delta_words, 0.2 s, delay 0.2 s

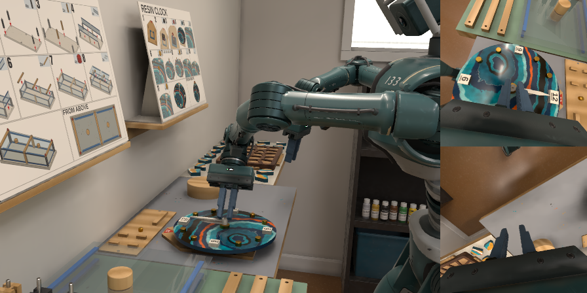R 222 343 1374, -16 98 10, -51 0 -86, 24. L 21 411 1064, -14 80 -59, -97 0 24, 13. Base. Camera 482, 1 22 97, 100 -2 0

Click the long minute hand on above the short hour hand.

R right 0 L up 1 near 1 tipaway 0 open 12 B500500500
